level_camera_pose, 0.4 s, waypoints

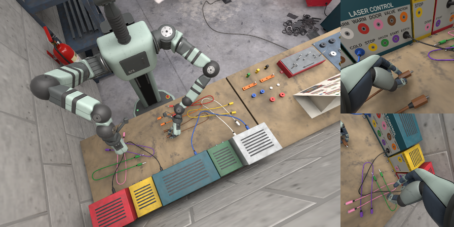R -299 775 133, -34 90 28, 44 41 -79, 11, tips 12 23 104, 13 57 105, 5 36 62, -8 34 55. L -85 1049 233, -54 80 -25, -37 4 93, 4, tips 14 -27 104, 13 -50 105, 6 -36 58, -8 -34 52. Base. Camera 1092, -7 93 35, 100 8 0
R425694283466590528544541421011t500500500i500500500m500500500r500500500 L479762308446580475463504593004t500500500i500500500m500500500r500500500 B500500500

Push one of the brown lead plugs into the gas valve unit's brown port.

L477762308446580475463504593000t502488496i502511496m500500496r500500497
